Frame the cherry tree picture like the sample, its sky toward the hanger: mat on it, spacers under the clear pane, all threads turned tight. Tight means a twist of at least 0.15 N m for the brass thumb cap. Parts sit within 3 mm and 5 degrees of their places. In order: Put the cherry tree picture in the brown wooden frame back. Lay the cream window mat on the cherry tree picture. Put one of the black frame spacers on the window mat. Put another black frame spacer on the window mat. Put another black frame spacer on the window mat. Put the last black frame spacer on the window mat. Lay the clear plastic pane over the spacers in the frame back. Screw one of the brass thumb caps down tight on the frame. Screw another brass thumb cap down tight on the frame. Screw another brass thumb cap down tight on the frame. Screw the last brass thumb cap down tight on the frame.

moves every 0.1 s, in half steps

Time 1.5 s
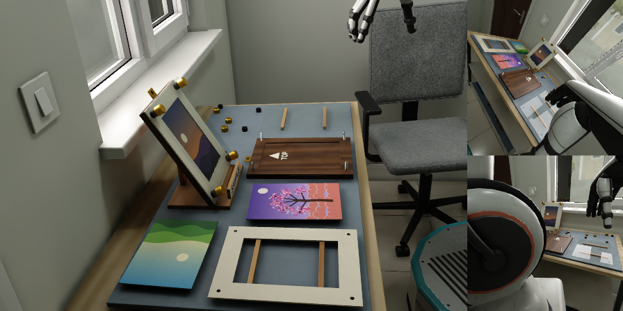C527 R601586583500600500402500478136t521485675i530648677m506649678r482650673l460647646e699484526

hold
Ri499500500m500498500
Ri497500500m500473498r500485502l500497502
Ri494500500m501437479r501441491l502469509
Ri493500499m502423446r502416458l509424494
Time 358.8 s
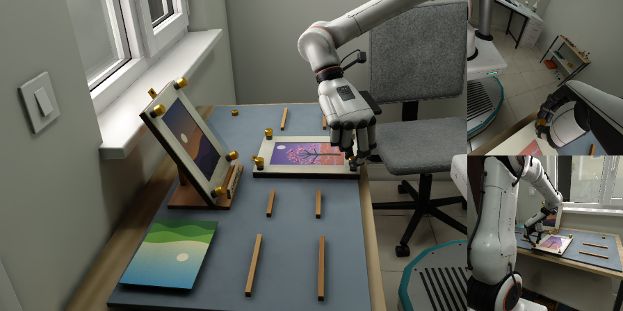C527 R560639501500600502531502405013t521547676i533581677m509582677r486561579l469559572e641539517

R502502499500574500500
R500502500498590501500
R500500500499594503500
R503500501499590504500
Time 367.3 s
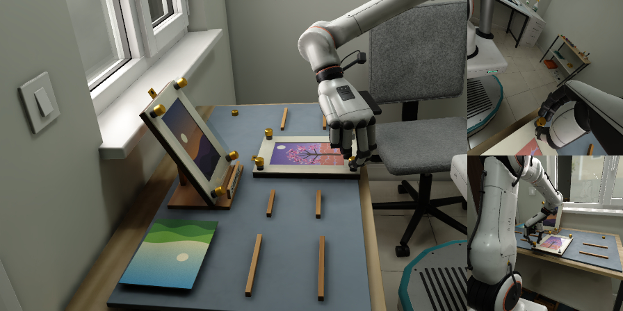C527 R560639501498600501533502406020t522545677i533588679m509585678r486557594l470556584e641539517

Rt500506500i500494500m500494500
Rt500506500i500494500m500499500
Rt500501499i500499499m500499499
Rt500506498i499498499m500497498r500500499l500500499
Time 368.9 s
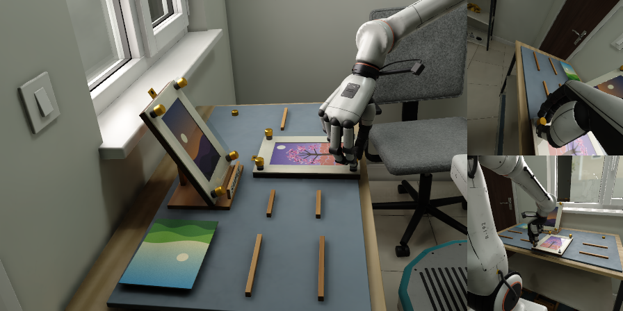C527 R560640501503600501422503437013t521548676i534584678m509582678r486559581l469559573e675535513

R502498499501552502500
R502498499501546502500r500502499
R502498499501542502500
R502496499501540502500
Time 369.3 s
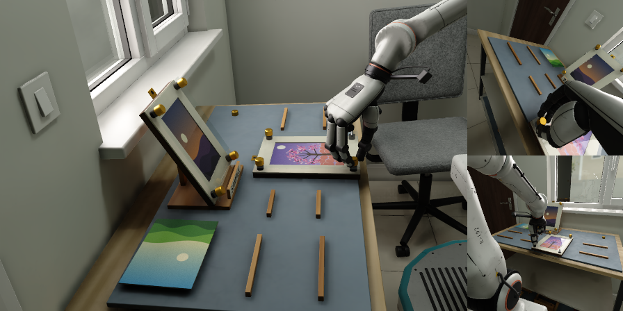C527 R560640501503600500405502469013t521548676i534584678m509582678r486561580l469559572e684536513

R502498499501538502500
R501498497501536502500
R501496497502534499500
R501498497502536499500
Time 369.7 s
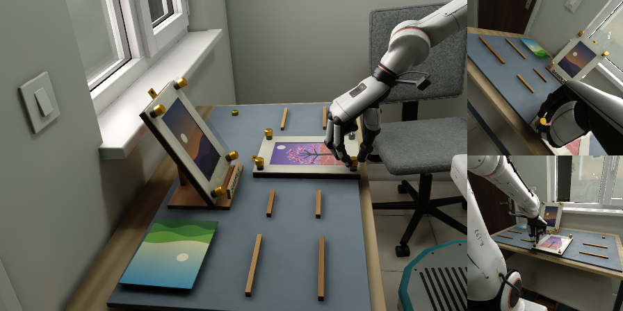C527 R560640501502600500400502496013t521549676i534584678m509582678r486561580l469559572e688536515

R499498498500538500500
R500498500500538500500
R499498498502542499500
R499498498502548499500
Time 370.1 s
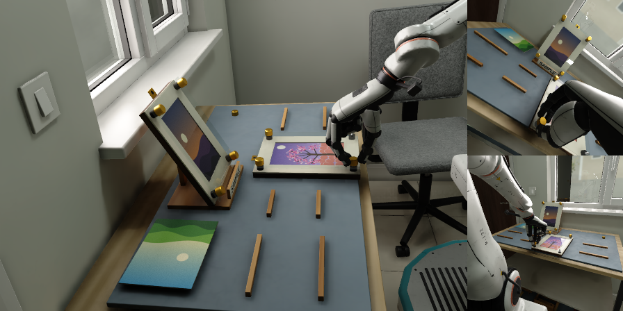C527 R560640501502600499403503525013t521549676i534584678m509582678r486561580l469559572e687536517

R499498498502558499500
R499498498502570499500
R499498498502582499500
R499498498502592499500
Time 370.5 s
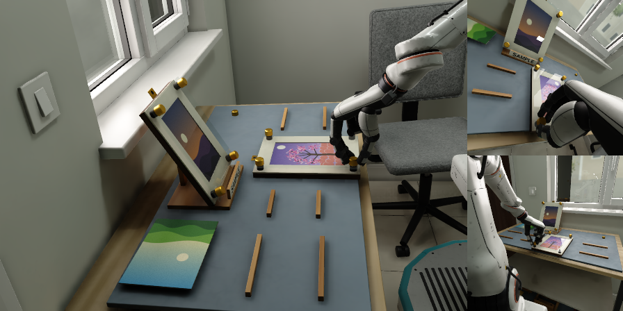C527 R560640501501600498429502570013t521549676i534584678m509582678r486561580l469559572e676535516

R497498499502600499500
R497498499499606498500
R497498499499608498500
R498498501501606497500
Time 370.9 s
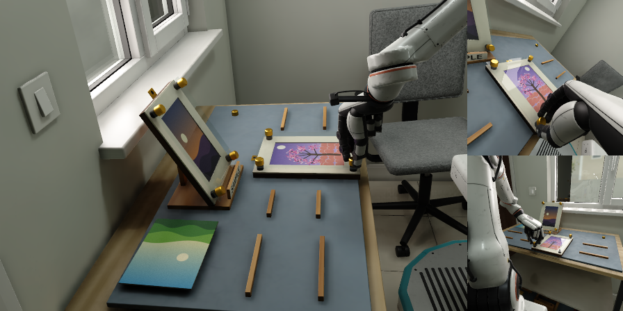C527 R560639501499600498498502600013t521548676i534584678m509582678r486561580l469559572e655536507

R498498501501604496500
R499498503499606496500
R499498503497606499500
R499498503497606499500
